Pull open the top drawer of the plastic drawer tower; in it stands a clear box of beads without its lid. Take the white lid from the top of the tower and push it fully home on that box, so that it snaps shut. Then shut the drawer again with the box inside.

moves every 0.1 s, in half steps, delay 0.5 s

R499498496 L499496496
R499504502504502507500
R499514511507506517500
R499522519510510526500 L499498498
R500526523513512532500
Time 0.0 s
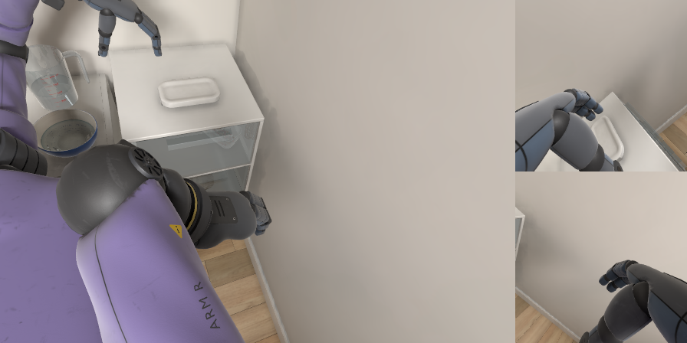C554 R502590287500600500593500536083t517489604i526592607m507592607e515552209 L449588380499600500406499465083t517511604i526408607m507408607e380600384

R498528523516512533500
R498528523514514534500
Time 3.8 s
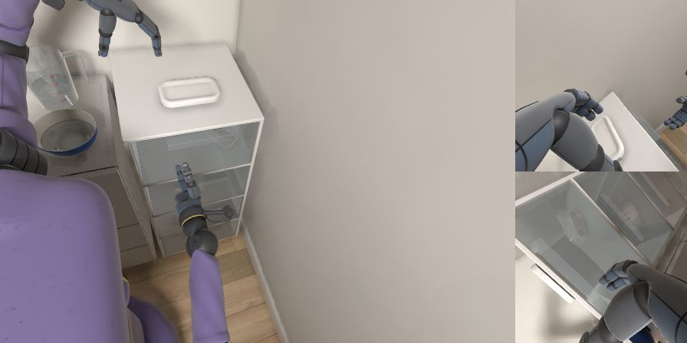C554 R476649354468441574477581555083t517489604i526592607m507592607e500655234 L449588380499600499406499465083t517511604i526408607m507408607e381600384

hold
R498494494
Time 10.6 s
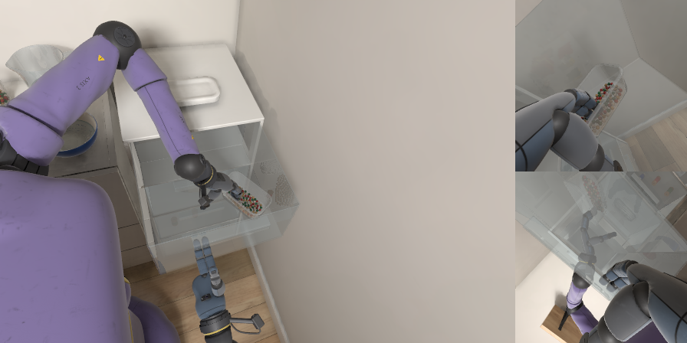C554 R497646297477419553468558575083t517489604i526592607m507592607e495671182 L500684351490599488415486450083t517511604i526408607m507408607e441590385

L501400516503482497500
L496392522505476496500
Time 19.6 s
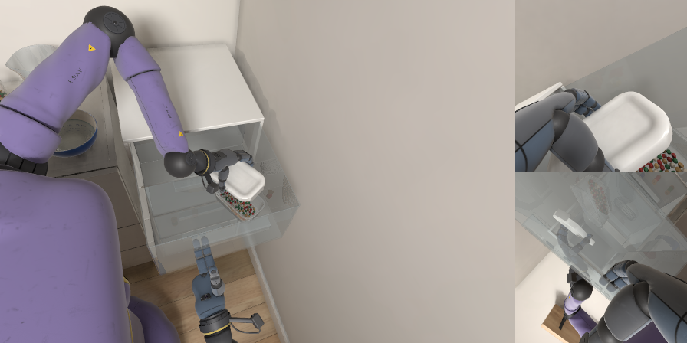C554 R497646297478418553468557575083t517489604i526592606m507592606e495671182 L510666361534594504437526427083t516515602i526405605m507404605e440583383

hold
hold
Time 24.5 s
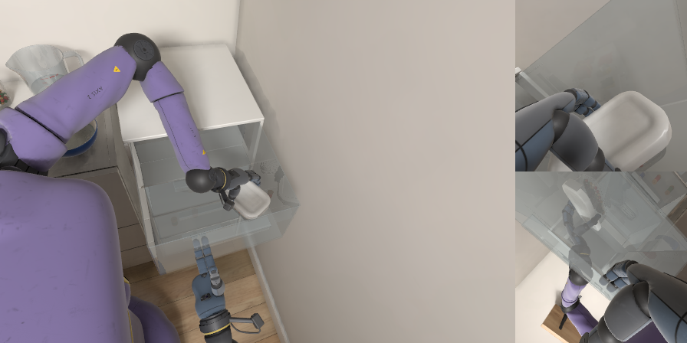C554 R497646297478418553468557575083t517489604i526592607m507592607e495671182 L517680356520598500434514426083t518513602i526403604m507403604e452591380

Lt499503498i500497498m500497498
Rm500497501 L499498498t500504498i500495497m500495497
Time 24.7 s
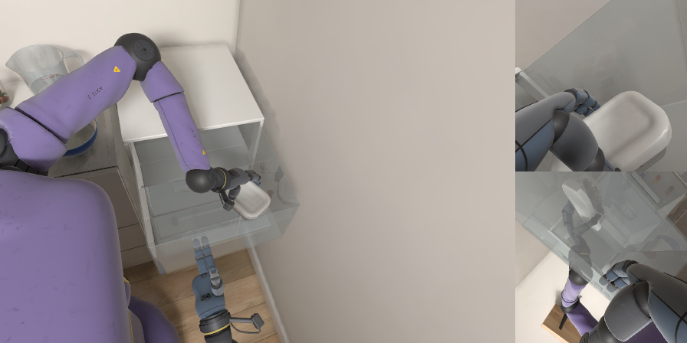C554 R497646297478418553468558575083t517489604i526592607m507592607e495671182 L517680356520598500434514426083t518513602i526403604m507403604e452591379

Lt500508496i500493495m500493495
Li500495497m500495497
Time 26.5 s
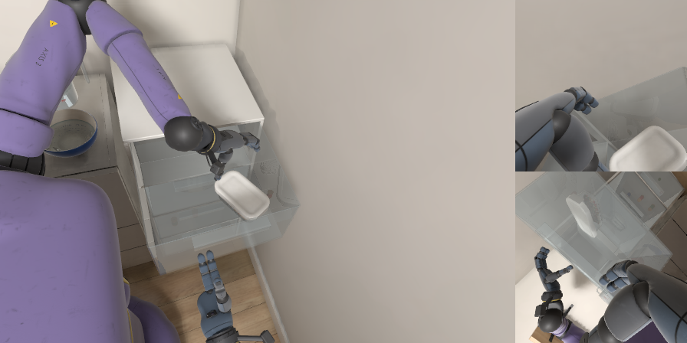C554 R500643290473428563472569566083t517489604i526592607m507592607e503663172 L508639355518598501431514429083t517523598i526396599m507396599e430570382

R466496587499500498500 L479454498504508505500
R463494596498500499500
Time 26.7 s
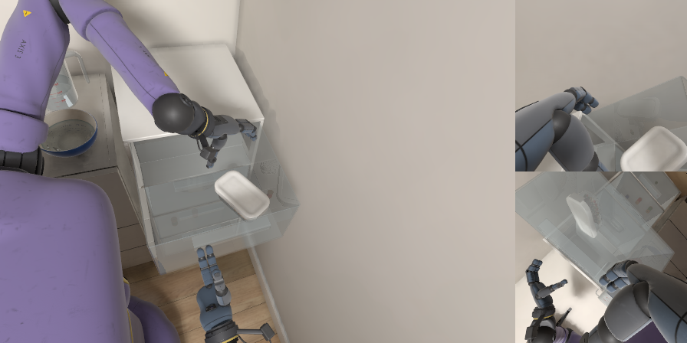C554 R499642294472431566473572564083t517489604i526591607m507591607e509658175 L502625355514599503426513434083t517523598i526396599m507396599e417565381

R460494601496500499500i500502500
R460494601495500497500
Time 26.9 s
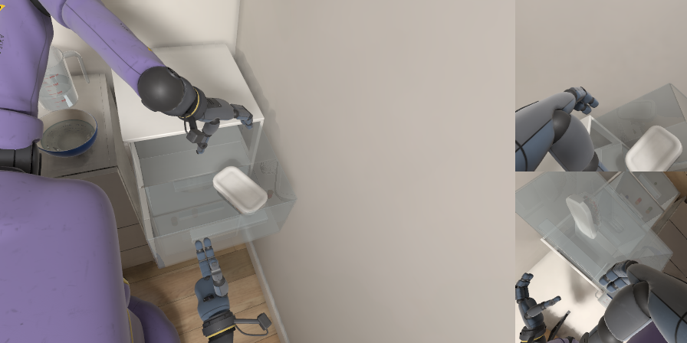C554 R496641300471432567473573563083t517489604i526591607m507591607e512658180 L498615355510599504421510440083t517523598i526396599m507396599e410563380

R460496601
R461496598
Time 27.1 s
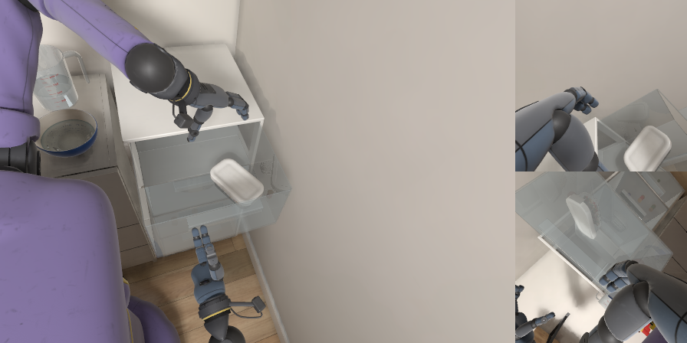C554 R493641309471432567473573563083t517489604i526591607m507591607e513658190 L495609355508600505419510443083t517523598i526396599m507396599e407563380

R461496596498500501500i500503499 L498498499
R463496590498500499500
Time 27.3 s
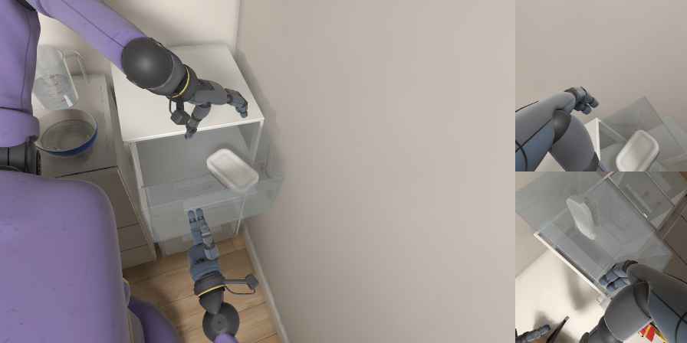C554 R489641320471433568474574561083t517489604i526591607m507591607e515656201 L495609355508600505418509443083t517523598i526396599m507396599e407563380

R469494580495500497500
R474494568
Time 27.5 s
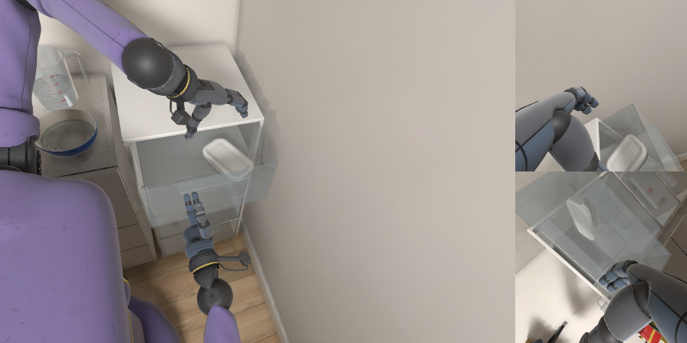C554 R485641331470434569474575561083t517489604i526591607m507591607e514654212 L495609355508600505419509443083t517523598i526396599m507396599e407563380

R478496554498500499500i500503499
R482498540i500503499
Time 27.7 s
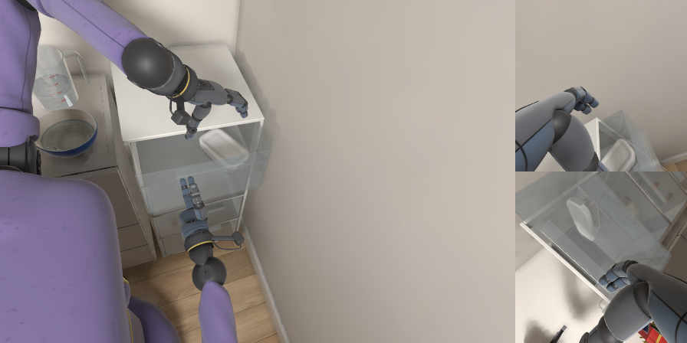C554 R482641339470434569474575560083t517489604i526591607m507591607e512654218 L495609355508600505419509443083t517523598i526396599m507396599e407563380

R485498529e475490530
R490496522e482490524
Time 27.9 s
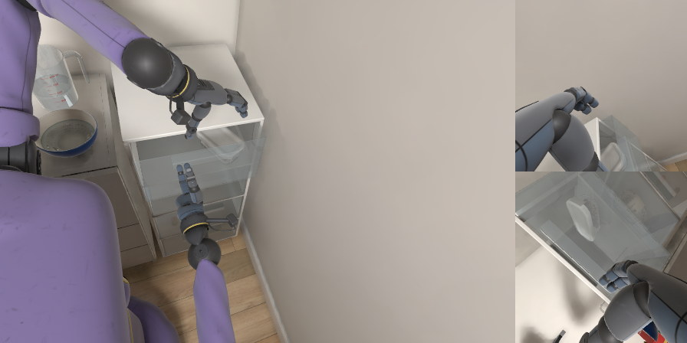C554 R478641351469436570475577559083t517489604i526591607m507591607e506651232 L495609355508600505419509443083t517523598i526396599m507396599e407563380

R494496514e484496517
R494494510i500505499e485500513
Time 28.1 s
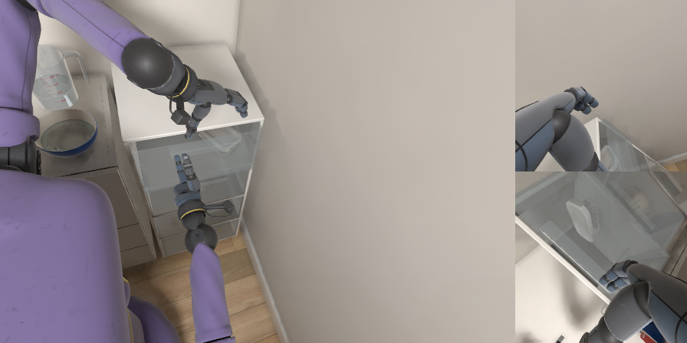C554 R476640357469437571475577558083t517489604i526591607m507591607e502650238 L495609355508600505419509443083t517523598i526396599m507396599e407563380

R494492510
Ri500508499
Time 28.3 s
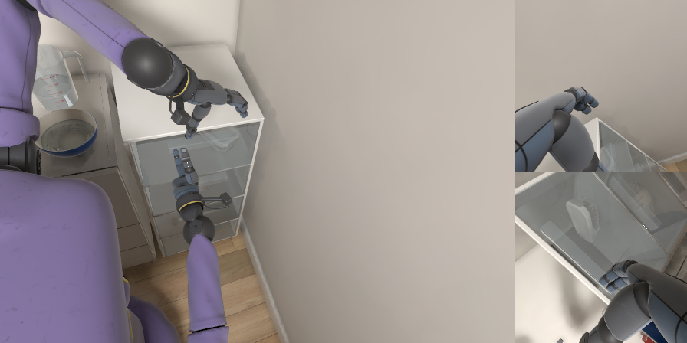C554 R474641361469437571475577558083t517489604i526591606m507591606e499649241 L495609355508600505419509443083t517523598i526396599m507396599e407563380

L498498501
Ri500510498
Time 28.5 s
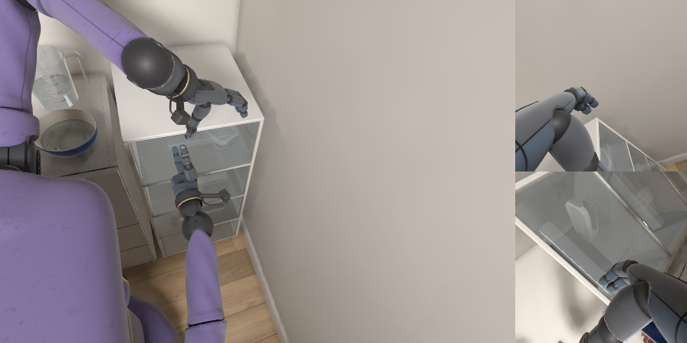C554 R474641362469437571475578558083t517489604i526590607m507590607e499649242 L495609355508600505419509443083t517523598i526396599m507396599e407563380

Ri500511498
Ri500512498
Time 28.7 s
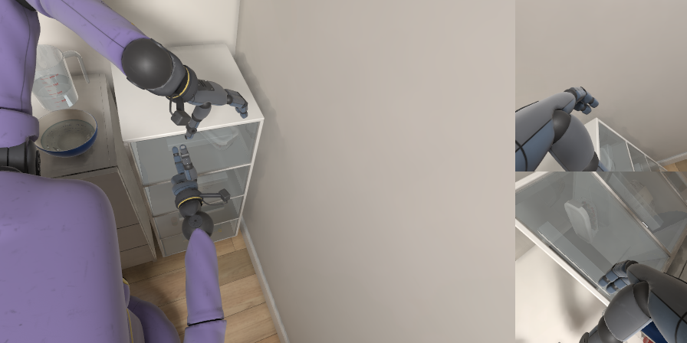C554 R474641362469438572475578557083t517489604i526588607m507588607e499648243 L495609355508600505419509443083t517523598i526396599m507396599e407563380

Ri500513497
Ri500514497 L497500503
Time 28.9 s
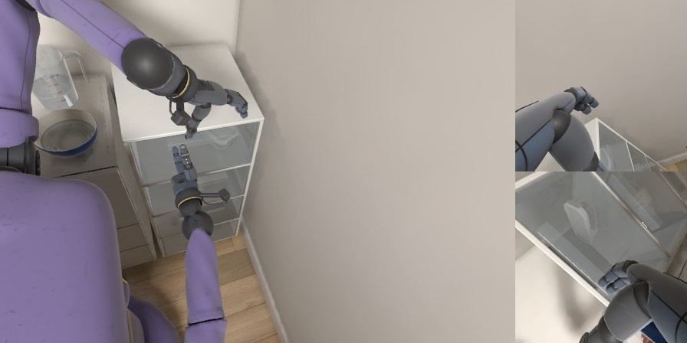C554 R474641362469438572475579557083t517489604i526587607m507587607e499648243 L495609355508600505419509443083t517523598i526396599m507396599e407563380

Ri500515497
Ri500516496
hold
Ri500517496
R501492496i500518495
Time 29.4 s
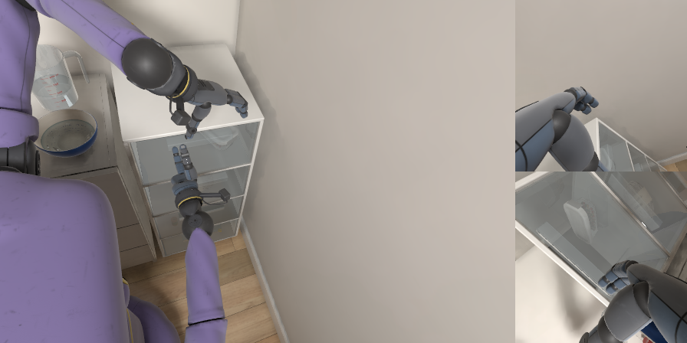C554 R474641362469438572475579556083t517489604i526587607m507588607e499648243 L495609355508600505419509443083t517523598i526396599m507396599e407563380

R512494470
R523500442i500515495
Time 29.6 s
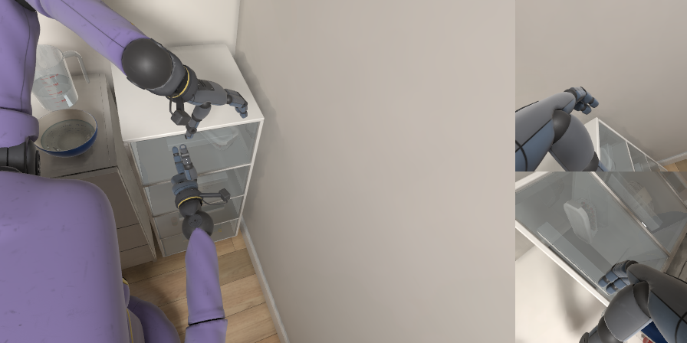C554 R474641362469438572475579556083t517489604i526588607m507588607e499648243 L495609355508600505419509443083t517523598i526396599m507396599e407563380

R533504420i500502500
R533504418i500496501 L498494494
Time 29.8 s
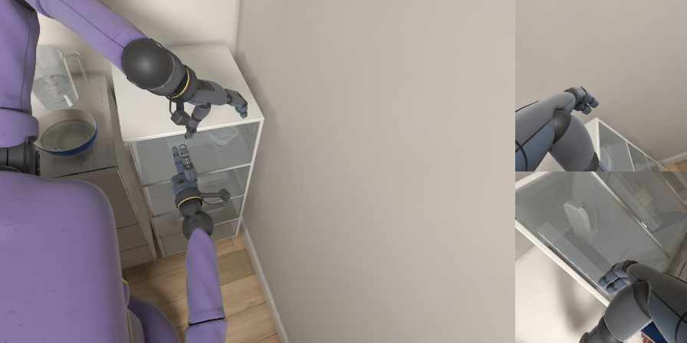C554 R474641362469438572475579556083t517489604i526588607m507588607e499647243 L495609355508600505419509443083t517523598i526396599m507396599e407563380

R528504430i500495501
R517502451i500496501
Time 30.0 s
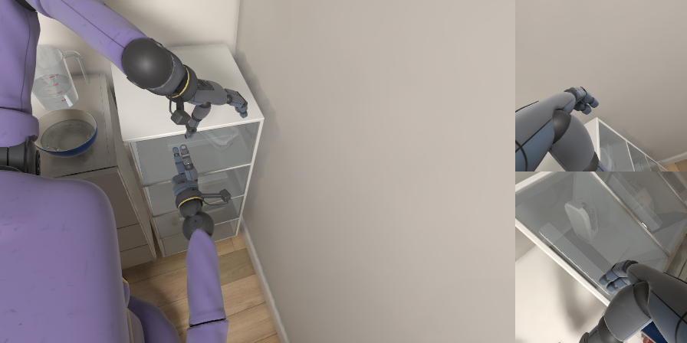C554 R475641360469438572475578557083t517489604i526596606m507596606e501648240 L495610356508600505419509443083t517523598i526396599m507396599e407563380

R507498475
hold
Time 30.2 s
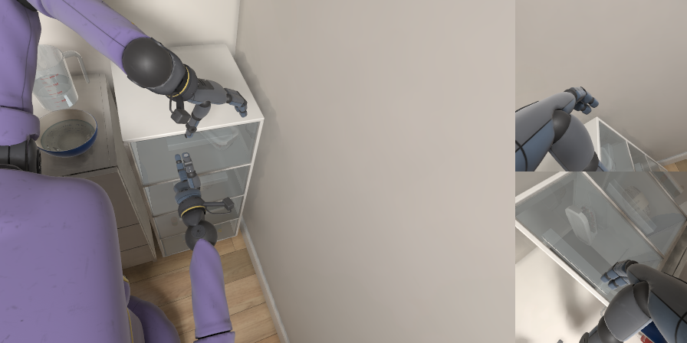C554 R479642352469437571475578558083t517489604i526598605m507598605e507650232 L495610356508600505419509443083t517523598i526396599m507396599e407563380

R499496498500500500500 L499498498
hold
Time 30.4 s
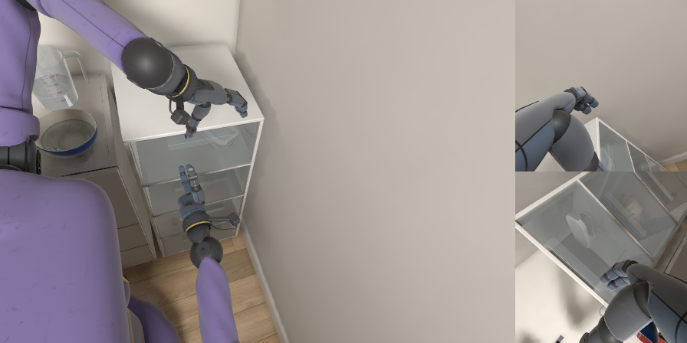C554 R481643346469437571475578558083t517489604i526595606m507595606e509651228 L495609356508600505418509443083t517523598i526396599m507396599e407563380

hold
hold
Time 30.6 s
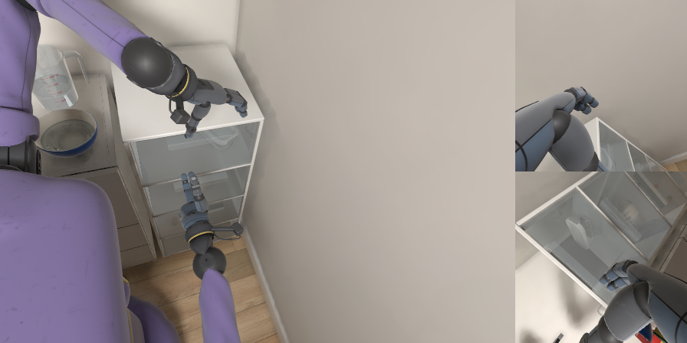C554 R483643342469437571475578558083t517489604i526593606m507593606e511651223 L495609356508600505419509443083t517523598i526396599m507396599e407563380

hold
hold
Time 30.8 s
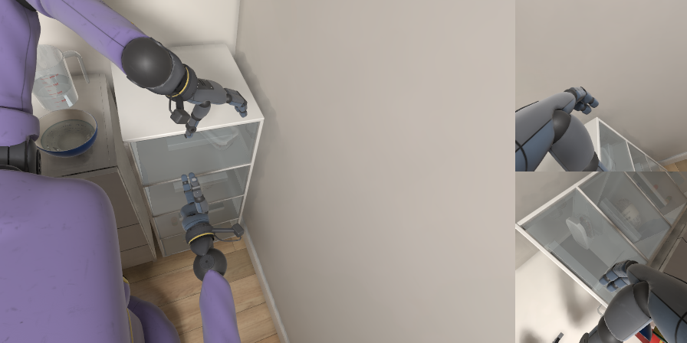C554 R483643341469437571475578558083t517489604i526592607m507592607e512652222 L495610356508600505419509443083t517523598i526396599m507396599e407563380

hold
hold
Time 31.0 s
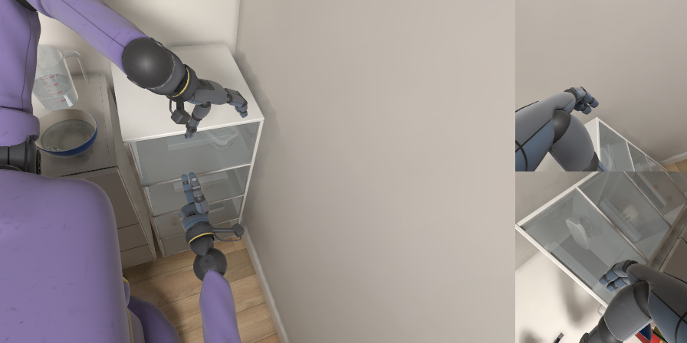C554 R483643341469437571475578558083t517489604i526592607m507592607e512651222 L495610356508600505419509443083t517523598i526396599m507396599e407563380

hold
hold
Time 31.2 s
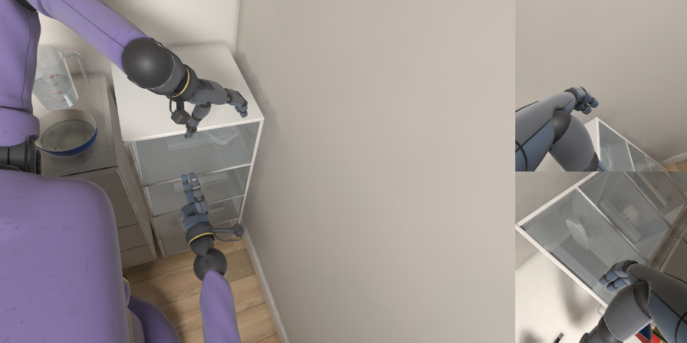C554 R483643341469437571475578558083t517489604i526592607m507592607e512651222 L495610356508600505419509443083t517523598i526396599m507396599e407563380

hold
hold
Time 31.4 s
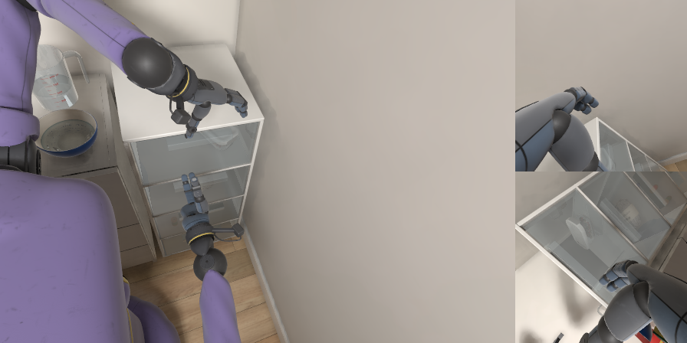C554 R483643341469437571475578558083t517489604i526592607m507592607e512651222 L495610356508600505419509443083t517523598i526396599m507396599e407563380

done
